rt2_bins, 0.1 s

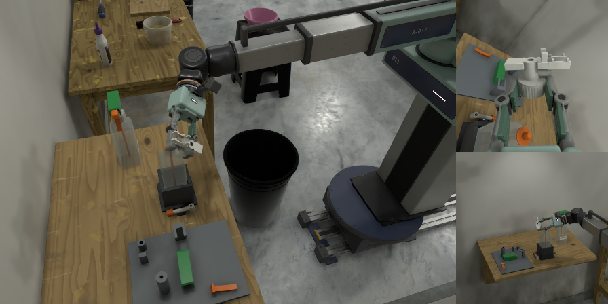R 907 204 1029, 34 90 -28, 72 -5 70, 34. Camera 954 719 1543, -20 -67 -72, -96 28 1

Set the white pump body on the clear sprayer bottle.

0 129 124 129 137 139 121 190
